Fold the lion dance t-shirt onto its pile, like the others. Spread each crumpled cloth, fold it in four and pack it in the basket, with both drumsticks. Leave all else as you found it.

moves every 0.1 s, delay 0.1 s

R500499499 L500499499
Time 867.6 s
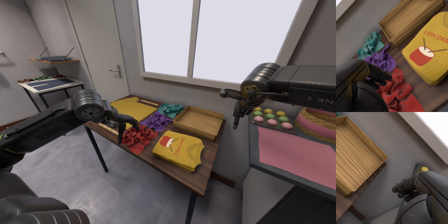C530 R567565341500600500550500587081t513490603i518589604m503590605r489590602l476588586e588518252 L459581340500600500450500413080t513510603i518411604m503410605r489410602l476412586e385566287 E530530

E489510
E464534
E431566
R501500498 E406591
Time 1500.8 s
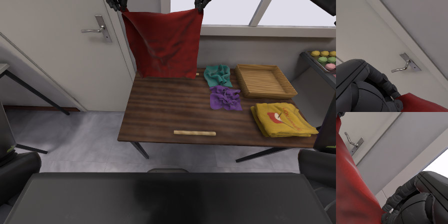C558 R527537378481595525443468576000t513536603i518547605m503545605r490540602l477542591e593523293 L460537377481596520565528430000t514463602i518453605m504454604r489457602l477456592e437497290 E500558

hold
hold
hold
hold
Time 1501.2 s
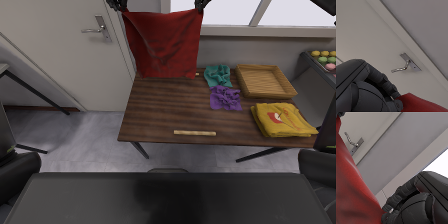C558 R527537378481595525443468576000t513536603i518547605m503545605r490540602l477542591e593523293 L460537377481596520565528430000t514463602i518453605m504454604r489457602l477456592e437497290 E500558

hold
hold
hold
hold
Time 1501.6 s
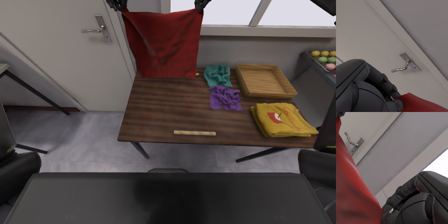C558 R527537378481595525443468576000t513536603i518547605m503545605r490540602l477542591e593523293 L460537377481596520565528430000t514463602i518453605m504454604r489457602l477456592e437497290 E500558

hold
R501502503501500500500 L500502503501501501500
R504505507502501501500 L501505508502502502500
R506509512 L502508513503502503500
R507511515502501502500 L503511517503503503500
R508513517503501502500 L504513519504503503500
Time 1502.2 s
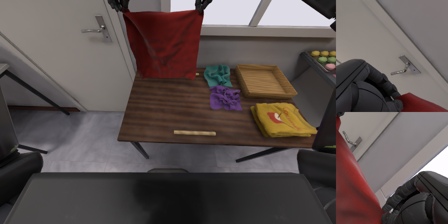C558 R529538381481594527443467576000t513536603i518547605m503545605r490540602l477542591e593525294 L460538380480595522564530429000t514463602i518453605m504454604r489457602l477456592e438499291 E500558

R508515519503501502500 L503514520504503503500
R508516520504501502500 L503516521505503503500
R507518521504501502500 L503517522505503504500
R506519522504501503500 L502520523505504504500
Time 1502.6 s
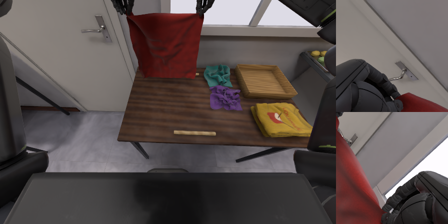C558 R531543387479593529445464575000t513536603i518547605m503545605r490540602l477542591e592528295 L462543386478594527560535428000t514463602i518453605m504454604r489457602l477456592e440502295 E500558

R505521522 L502521524504504503500e507525518
R504523524503501502500 L501523525504504503500e505530520
R502525525503501502500t501508497i499493498 L500525526503503502500e504535521
R501526528i499494498 L499527528503503502500e506538521
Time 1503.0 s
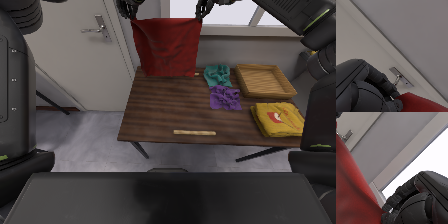C558 R533550394476592532446460574000t513536603i518547605m503545605r490540602l477542591e590533298 L463549394475592531556540428000t514463602i518453605m504454604r489457602l477456592e443509299 E500558

R500529528503500502500t501510496i499493497m500497498 L499528528503503502500e508541521
R500531526t501512495i499492496m500496498 L499531526503503502500
R500533521t502514494i499490496 L499533522
R500534512501501500500t502515493m501495498 L499535513501502500500e509526510
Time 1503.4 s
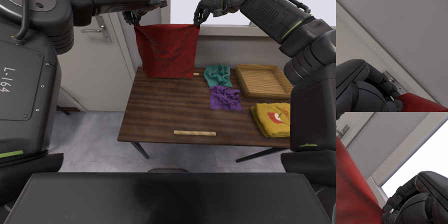C558 R533557402475591534447457573000t513536603i517547605m503545605r490540602l477542591e585540303 L463557402475591533554542427000t514463602i518453605m504454604r489457602l477456592e445520305 E500558

R499532501499501498500t502517492i500488495 L499534503500501499500
R499526485497501497500t502514494i500490496 L498528487497500497500
R499519471495500496500t501508497i500493498m500497499e521495489 L499520473496500496500
R499513461494500496500t500507498i499494498 L498514462494500495500
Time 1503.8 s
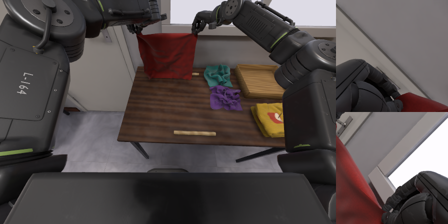C559 R533568404476591533447459574000t513537603i518547605m503544605r490540602l477542591e583545304 L463568404476591533553541426000t515463602i518453605m504454604r489457602l477456592e446525307 E500558

R499512455493500495500t501509496i499492497 L499512456493500495500
R499515456493500495500t501512495i499491496m501496498r500499500l500499500 L498514456492501495500
R499519459492500494500t501514494i499490496 L498518459492501494500e476489491
R499523463492500494500t502516493i499489496m501495498 L499522462492502494500
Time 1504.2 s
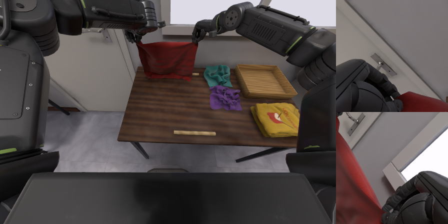C558 R533573392481594528445466577000t513536603i518547605m503544605r490540602l477542591e592541299 L462573392481594528555534423000t515463602i518453605m504454604r489457602l477456592e437520305 E500558

R499525465492500494500t502518492i499488495m500494497 L499525465492502494500
R499526466492500495500e510498493 L499526466492502495500
R499526467492500495500i498488495e509497493 L499527467492502495500
R498525468493499496500 L499526468492502495500
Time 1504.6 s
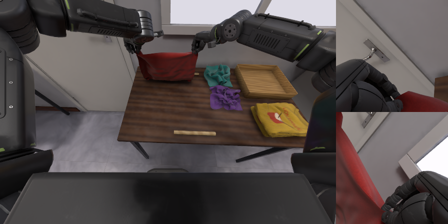C558 R533580381486597520444476579000t514538603i519547606m503543605r490539602l477541591e597540295 L462580382486597521555525420000t515463602i518453605m504454604r489457602l477456592e430518303 E500558

R499525470493499496500 L498526470493502496500
R499525471494499496500 L499525471493502496500
R499524473494500496500i499487495 L499525473494502496500
R499523474495500496500 L499524474494501496500
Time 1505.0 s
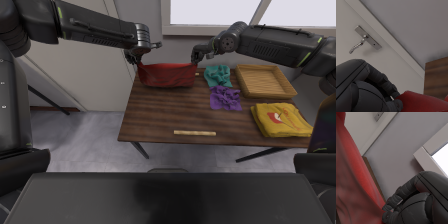C558 R533588372490599514442483580000t513538603i518547606m503543605r490539602l477541591e600540293 L462588373491599514554517417000t515463602i518453605m504454604r489457602l477456592e425519302 E500558

R499523475495500496500 L499523475495501497500
R499522477496500497500t502515493i498488495m501496498 L499521477496501497500e494505500
R500520479496500497500t501513495i498489496 L499520479496501498500
R500519480t501507497i499492497m501498499 L499519481496501498500
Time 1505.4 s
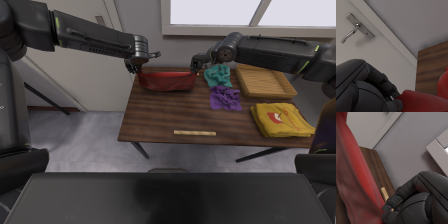C558 R533595366494599509442489581000t513538603i518547606m503543605r490539602l477541591e602541291 L462595366494599510553511416000t515463602i518452605m504454604r489457602l477456592e421521301 E500558

R499518482497500498500t501506498i500493498 L499518482
R499516484497500498500i500492497r500499500l500499500e501501499 L499517484497501498500
R499514486 L499514486
R499509490498500499500 L499510489498500499500
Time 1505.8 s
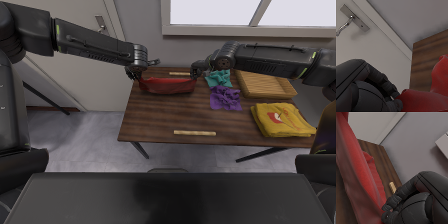C558 R533600360496600506442493581000t514537604i518547606m503543605r490539602l477541591e603542290 L462600361496600506553507415000t515463602i518452605m504454604r489457602l477456592e419522301 E500558

R499505493m500498499
L500502496
hold
hold
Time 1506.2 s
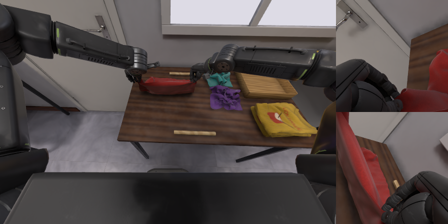C558 R533603358497600504442495581000t514537604i519547606m503543605r490538602l477540591e604542290 L462603358497600505553505415000t515463602i518452605m504454604r489457602l477456592e418523301 E500558

hold
R500499499
R500497500 L500497501
R500494503501500500500 L500493504501500500500
R500490507 L500489508
R500487510502500501500 L500485511502500501500
R501484512502500502500 L501481514503499501500
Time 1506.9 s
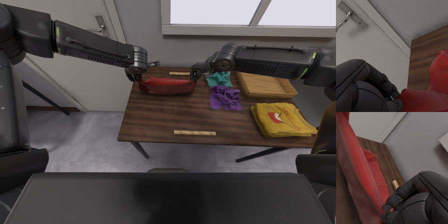C558 R533602359497600505442494581000t514537604i519547606m503543605r490538602l477540591e603542290 L462601359497600505553506415000t515463602i518452605m504454604r489457602l477456592e419523301 E500558

R501482514503500502500 L502479516504499502500e510492501
R502480516504500502500 L502477518504499502500
R502479518504500502500 L502475520504499503500
R503478520504500503500 L503474522505499503500
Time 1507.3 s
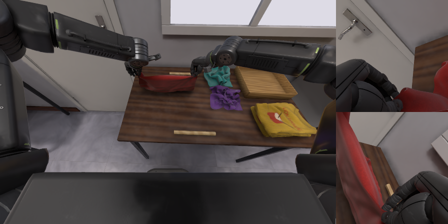C558 R533597363495600507442491581000t514537604i519547606m503543605r490538602l477540591e603541291 L463596364495600508553509416000t515463602i518452605m504454604r489457602l477456592e421521301 E500558

R503478521505500503500 L503473524505498503500
R504478523505500504500 L504473525506498503500
R504478524506500504500 L505473526506498503500
R505478525506500504500 L505473527506498504500
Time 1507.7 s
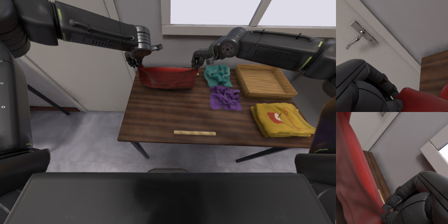C558 R534591370492599511442486580000t514537604i519547606m503543605r490538602l477540591e602540292 L464588372492599512554515417000t515463602i518452605m504454604r489457602l477456592e425519302 E500558

R505479525506500504500 L506474529506498504500e524500506
R506480526506500504500 L506475529506498504500e526500506
R506481527507500504500t500507497 L508476529507498504500
R507482526507500504500 L509476528507499505500
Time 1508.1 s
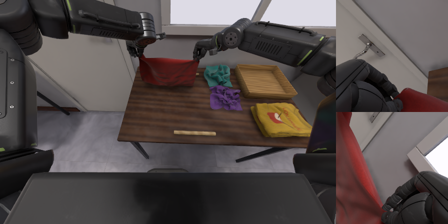C558 R536584378488598517443479579000t514537604i519547606m503543605r490538602l477540591e600541293 L465581381488598518555521420000t515463602i517452605m504454604r489457602l477456592e431519303 E500558

R508483524507500504500t500509497i498491497m501497499 L509476526507499505500
R510484522506500505500t500511496i498490497 L511477523507499504500
R512485519506500505500t500509497i499491497 L513479519506499504500
R514488513505500504500t500507497 L515484512505500503500
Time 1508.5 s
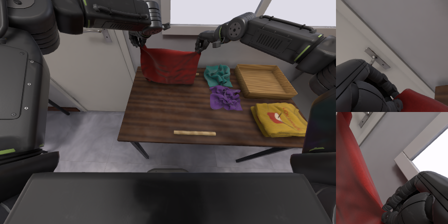C558 R538579386483596523444471577000t513538604i518548606m504543605r490538602l477540591e598542295 L468573390483596524555529422000t515463602i517452605m504454604r489457602l477456592e439519305 E500558

R515491505t500509496i499490496e503502498 L516490503
R516495496t500508497i499491497 L516495493
R515499489 L514498485
R512500487 L511499482501500500500
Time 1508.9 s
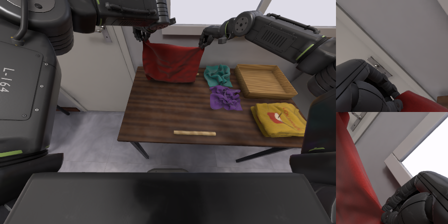C558 R542576389480594527445466576000t514537604i518547606m504543605r490538602l477540591e599543294 L473570392480594527555534423000t515463602i517452605m504454604r489457602l477456592e444520305 E500558

R508500490t500508497 L507500486
hold
hold
hold
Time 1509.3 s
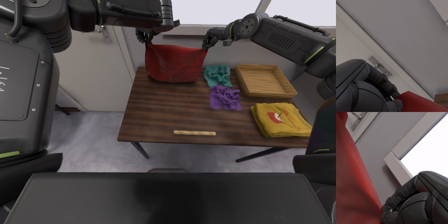C558 R546576387480594528445466576000t514537604i519547606m504543605r490538602l477540591e602543291 L476570389480594528555534424000t515463602i517452605m504454604r489457602l477456592e444518305 E500558

hold
hold
hold
hold
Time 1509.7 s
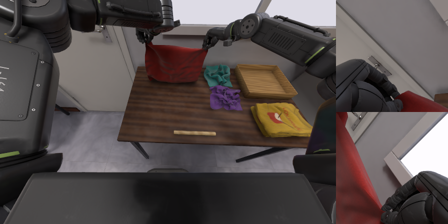C558 R546576387480594527445466576000t514537604i519547606m504543605r490538602l477540591e602543291 L476570388480594528555534423000t515463602i517452605m504454604r489457602l477456592e444518305 E500558

R498499498
hold
hold
hold
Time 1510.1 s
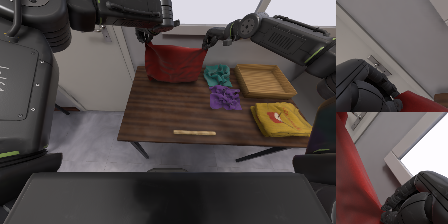C558 R546576387480594527445466576000t514537604i519547606m504543605r490538602l477540591e602543291 L476570388480594528555534423000t515463602i517452605m504454604r489457602l477456592e444518305 E500558

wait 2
R499498497 L499496498
R500498495 L500493496
R501498493 L501490494e503494497
R501498491 L502489492
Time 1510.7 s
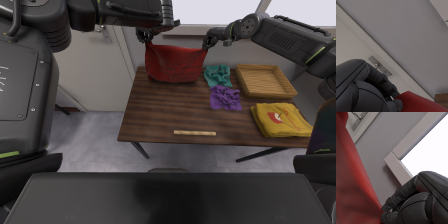C558 R546576386480594527445466576000t514537604i519547606m504543605r490538602l477540591e603543291 L476569388480594528555534423000t515463602i517452605m504454604r489457602l477456592e444518305 E500558

R502499490500501499500 L502491491
R501500490 L502494489499499500500
R501501490499501499500 L502497488498500499500
R500501490498500499500 L502499487
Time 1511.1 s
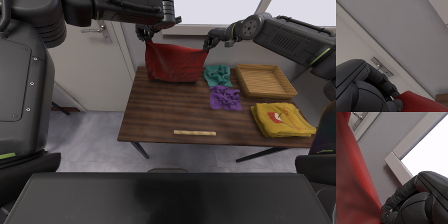C558 R546576384481594528445466576000t514537604i519547606m504543605r490538602l477540591e604543289 L477566386480594528555534424000t515463602i517452605m504454604r489457602l477456592e444515303 E500558

R500502491498500499500 L501499487498500498500
R500502492498500498500 L501499488498500498500
L500499491
L500499494
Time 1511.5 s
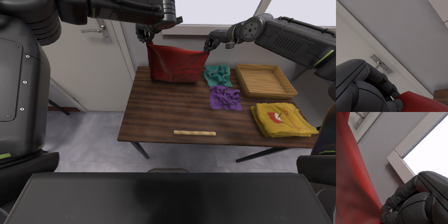C558 R547577382481595526445468577000t514537604i519547606m504543605r490538602l477540591e606542288 L478566383481595526555532423000t515463602i517452605m504454604r489457602l477456592e443514302 E500558

hold
hold
hold
hold
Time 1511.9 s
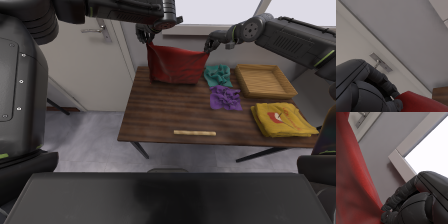C558 R547577381483595525445469577000t514537604i519547606m504543605r490538602l477540591e606542288 L478566381482595525555531423000t515463602i517452605m504454604r489457602l477456592e442514302 E500558

R502501496 L503502498
R504503495499499500500 L507505497499499500500
R507507492 L511510495
R508509491498499499500 L513513494499500499500e515502502
R508512489497500498500 L513516492498500498500e515500500
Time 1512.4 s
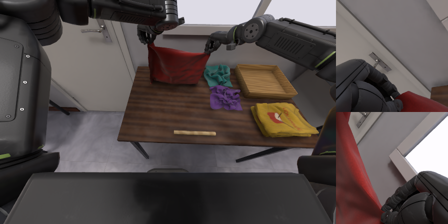C558 R548578380482595525444470577000t514537604i519547606m504543605r490538602l477540591e607543287 L480567381482595524556530423000t515463602i517452605m504454604r489457602l477456592e444514303 E500558

R507514487496500497500 L512519490497501497500e513500500
R505516485496500497500 L509522488496501497500
R504517484495500496500 L508524486495501497500
R501518482495500496500 L505526484495502496500
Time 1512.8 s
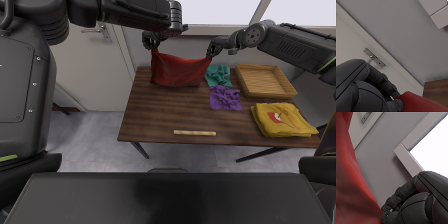C558 R551582377484596521444473578000t514537604i519547606m504543605r490538602l477540591e608544285 L484573378484596522556527422000t515463602i518452605m504454604r489457602l477456592e447514303 E500558

R500518481495500496500 L502527483495502496500
R499519480495500496500e504499495 L500528482495502496500
R499519480495500496500 L498527480494502496500
R499518480495500496500 L498527479494501496500
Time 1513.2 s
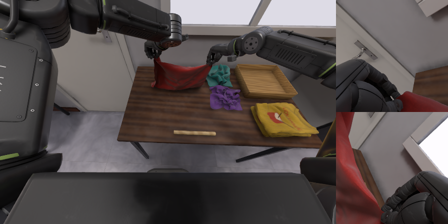C558 R551588371488598517443480579000t514537604i519547606m504543605r490538602l477540591e610544283 L485581374488598517555521419000t515463602i518452605m504454604r489457602l477456592e446516304 E500558

R498518480495500497500 L497526479495502496500
R498517480495500497500 L497526479495502497500e492505502
R498517480495500497500 L495524479495502497500
R499516480495500497500 L494523479495501497500
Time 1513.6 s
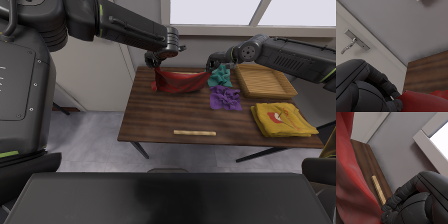C558 R551594366492599512442486580000t514537604i519547606m504543605r490538602l477540591e611544282 L485590368492599512554514417000t515463602i518452605m504454604r489457602l477456592e442518305 E500558

R499515481496500497500 L494521479496501497500
R498514482496500497500 L494520480496501497500e487509503
R498512483 L493518481496501498500e486510503
R499511485497500498500 L493515482497501498500e487508502
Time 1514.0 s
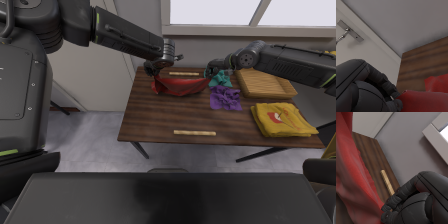C558 R551599360495600507442491581000t514537604i519547606m504543605r490538602l477540591e613545280 L484597361495600508554509416000t515463602i518452605m504454604r489457602l477456592e439519305 E500558

R499509487 L493513485497501498500
R499506490 L495508489
hold
hold
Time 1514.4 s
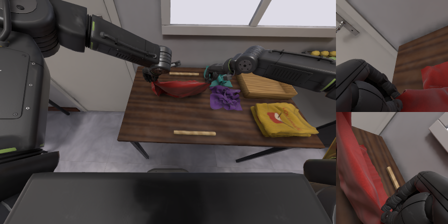C558 R551603356496600505442494581000t514537604i519547606m504543605r490538602l477540591e614546279 L482601357497600505553505415000t515463602i518452605m504454604r489457602l477456592e436521305 E500558

hold
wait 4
R498503496499500499500 L497503496
R496507493 L496508493499501499500
R494512489498500498500 L493513489498501499500
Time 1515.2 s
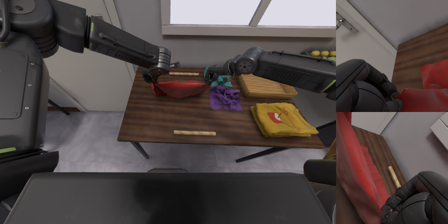C558 R551603355496600504442494581000t514537604i519547606m504543605r490538602l477540591e614546279 L482602356498600504553505415000t515463602i518452605m504454604r489457602l477456592e435521305 E500558

R493515487497500497500 L492516487497501498500
R492518484497500497500 L490518484496502498500
R491519482496500497500 L490520482496502498500
R491521480496500497500e497501504 L489522480496502498500
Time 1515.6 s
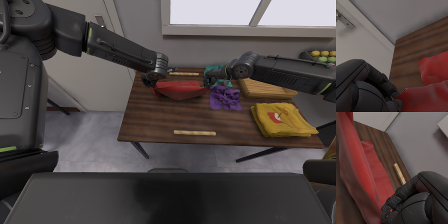C558 R550607352499600502442498581000t514537604i519547606m504543605r490538602l477540591e614547279 L480606353499600502552502415000t515463602i518452605m504454604r489457602l477456592e433523306 E500558

R490522479495500496500e497503505 L489523479496502497500
R490523478495500496500e497503505 L488525477495503497500
R490524476495500496500e497507505 L488525476495503497500
R490524475495500496500e496506505 L489525474494503497500
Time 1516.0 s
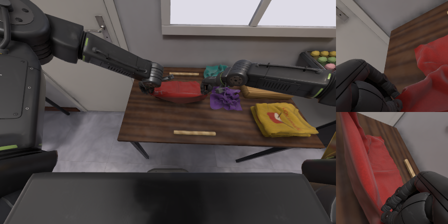C558 R548613347502600498442503581000t514537604i519547606m504543605r490538602l477540591e613548280 L477612348501600498550498413000t515463602i518452605m504454604r489457602l477456592e429526306 E500558

R490524474495500496500 L489525473494503497500
R490523473495500496500 L489525473494503497500e488511499
R490522472495500496500 L489523473495504497500
R490520472495500497500 L490522472495504497500
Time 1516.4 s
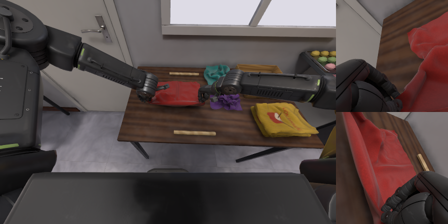C558 R545622338506599492442510581000t514537604i519547606m504543605r490538602l477540591e612550281 L474621339504600491547490412000t515462602i518452605m504454604r489457602l477456592e424529306 E500558

R491519472495500497500 L491521472495504497500e485518499
R492519473495500497500 L492520473494503498500e482522499
R493518475495500497500 L492519474494503498500e481522498
R493517477496500497500 L492518477495504498500
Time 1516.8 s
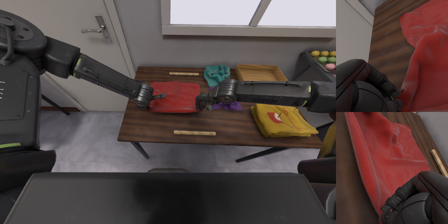C558 R542628330510599487443517580000t514537604i519547606m504543605r490538602l477540591e611552282 L471628331507599486543484411000t515462602i518452605m504454604r489457602l477456592e420533306 E500558

R494516480496500497500 L493518479495504498500e484520497
R494515482496499497500 L494516482496504498500e484521496
R495513485496500497500 L496514485496504498500e485520496
R497509490 L497509490
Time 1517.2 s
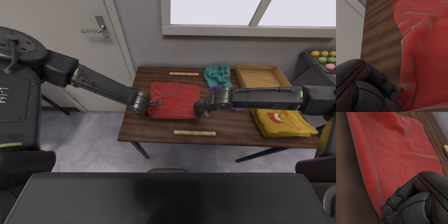C558 R540633324513598482443522579000t514537604i519547606m504543605r490538602l477540591e610555284 L469633324508598480539479410000t515462602i518452605m504454604r489457602l477456592e415540305 E500558

L498505494498502499500t500487494
hold
R500500498
hold
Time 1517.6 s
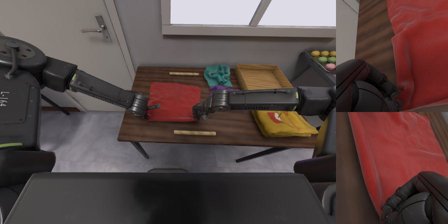C558 R540635322515597480444525579000t514537604i519547606m504543605r490538602l477540591e610556285 L469635322509597478536476410000t515462602i518452605m504454604r489457602l477456592e412543304 E500558

hold
hold
Li499510496
R500500500 L500499499
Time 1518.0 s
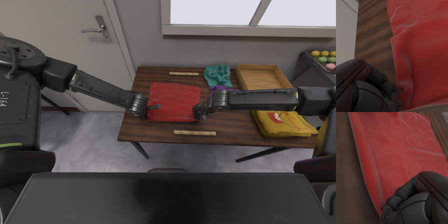C558 R540635321515597480444525579000t514537604i519547606m504543605r490538602l477540591e610556285 L469635322509597477536476410000t515462602i517452605m504455604r489457602l477456592e412543304 E500558

hold
hold
R500500499
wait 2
R499500499 L499500496500501500500
R497502498 L499500493
R497503498501499501500 L498501489501502500500
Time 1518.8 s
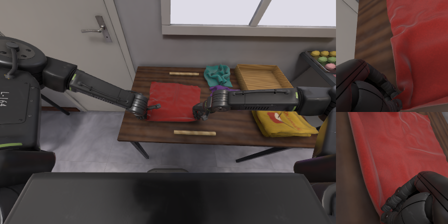C558 R540636322515597480444525579000t514537604i519547606m504543605r490538602l477540591e610556285 L469635322509597477536476410000t514462602i517452605m504455604r489457602l477456592e412543304 E500558

R497505497 L498502486501502500500
R498506497502500501500 L498504486501503499500
R498507497502500501500 L498505487500503500500
R498507498 L498508488501504500500
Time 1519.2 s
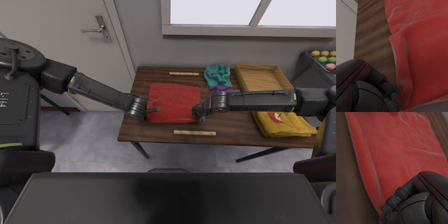C558 R539637321514597481443524579000t514537604i519547606m504543605r490538602l477540591e609557285 L468636318508597478534476409000t514462602i517452605m504455604r489457602l477456592e411543304 E500558

R499508498502500501500 L498510490
R500507498 L499511492502503501500
R500506498502500501500 L499510494503503501500
L500507496
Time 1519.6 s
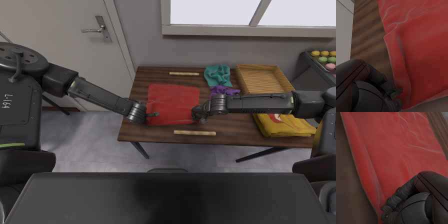C558 R539639321513598482443522579000t514537604i519547606m504543605r490538602l477540591e609559284 L468638316508597478531477408000t514462602i517452605m504455604r489457602l477456592e411546304 E500558

R500502499
hold
hold
hold
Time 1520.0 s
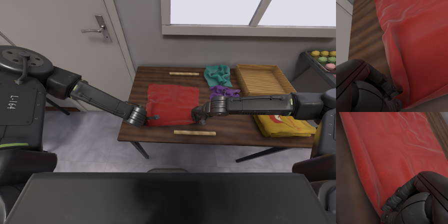C558 R539640321512598484443521579000t514537604i519547606m504543605r490538602l477540591e610559284 L468641315506598480529479407000t514462602i517452605m503455604r489457602l477456592e411547304 E500558

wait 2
Rt499505498i499494498m500500499r499503500l499502501 Lt500490496i500508497m500501499r500498501l499498500
Rt499492501i499505500m499510501r499512502l497510502 Lt499505501i501497500m500491501r500488502l498492501
Rt499478501i499513499m499522501r498525501l498524502 Lt498522502i501484500m500485501r500480501l497480501
Rt499474500i499517499m500524500r500527500l500525500 Lt498528502i500481500m500482501r500478500l500478500
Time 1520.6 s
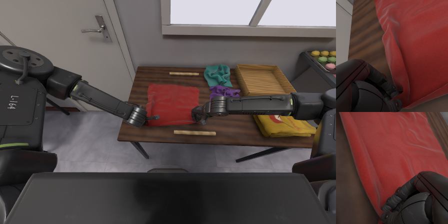C558 R539641321512598484443521579000t514536604i518548606m504545605r489542603l476543592e610559284 L468641315506598481529480407000t514462602i517451605m503453604r489454603l476453592e411547304 E500558

Rt499480500i500517499m500516499r501518499 Lt499523501i500483500m500486500r501486499l501485499
Rr502508499 Li500492500m500490500r500492499l501491499
Rt500496500r501503499l502505499 Lt500504500l501496499
hold
